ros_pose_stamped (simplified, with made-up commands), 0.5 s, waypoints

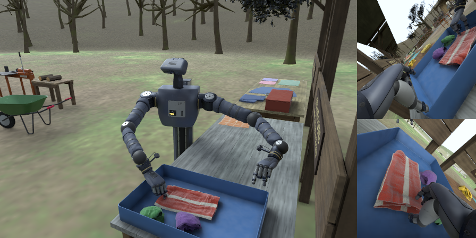R 695 31 837, 8 12 -99, 51 85 14, 26, tips 15 18 124, 15 75 126, 6 43 74, -10 41 66, -22 39 59. L 654 511 942, 47 -19 -86, -66 58 -49, 62, tips 15 6 124, 15 -99 125, 6 -43 74, -10 -40 66, -22 -39 59. Base. Camera 1658 340 1616, -92 -20 -34, -20 98 -2
right_pose: {position: {x: 0.6945, y: 0.0311, z: 0.8366}, orientation: {x: 0.266, y: 0.961, z: 0.069, w: 0.021}}
right_gripper: {position: 0.0263}
right_thumb: {thumb_x: 0.0148, thumb_y: 0.0180, thumb_z: 0.1241}
right_index: {index_x: 0.0149, index_y: 0.0752, index_z: 0.1256}
right_middle: {middle_x: 0.0062, middle_y: 0.0435, middle_z: 0.0740}
right_ring: {ring_x: -0.0096, ring_y: 0.0406, ring_z: 0.0659}
right_little: {little_x: -0.0216, little_y: 0.0393, little_z: 0.0592}
left_pose: {position: {x: 0.6536, y: 0.5111, z: 0.9418}, orientation: {x: -0.416, y: 0.870, z: -0.193, w: 0.179}}
left_gripper: {position: 0.0621}
left_thumb: {thumb_x: 0.0148, thumb_y: 0.0057, thumb_z: 0.1243}
left_index: {index_x: 0.0151, index_y: -0.0994, index_z: 0.1254}
left_middle: {middle_x: 0.0060, middle_y: -0.0433, middle_z: 0.0743}
left_ring: {ring_x: -0.0100, ring_y: -0.0398, ring_z: 0.0661}
left_little: {little_x: -0.0217, little_y: -0.0395, little_z: 0.0593}
base: {forward: 0.0000, left: 0.0000, turn_left: 0.000}

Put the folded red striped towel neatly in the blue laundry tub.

right_pose: {position: {x: 0.7013, y: 0.0275, z: 0.8777}, orientation: {x: 0.272, y: 0.959, z: 0.076, w: 0.023}}
right_gripper: {position: 0.0261}
right_thumb: {thumb_x: 0.0150, thumb_y: 0.0178, thumb_z: 0.1242}
right_index: {index_x: 0.0149, index_y: 0.0749, index_z: 0.1256}
right_middle: {middle_x: 0.0061, middle_y: 0.0438, middle_z: 0.0737}
right_little: {little_x: -0.0213, little_y: 0.0393, little_z: 0.0585}
left_pose: {position: {x: 0.6534, y: 0.5114, z: 0.9421}, orientation: {x: -0.416, y: 0.870, z: -0.193, w: 0.179}}
left_gripper: {position: 0.0617}
left_thumb: {thumb_x: 0.0148, thumb_y: 0.0056, thumb_z: 0.1243}
left_index: {index_x: 0.0152, index_y: -0.0986, index_z: 0.1252}
left_middle: {middle_x: 0.0058, middle_y: -0.0436, middle_z: 0.0744}
left_little: {little_x: -0.0215, little_y: -0.0395, little_z: 0.0594}
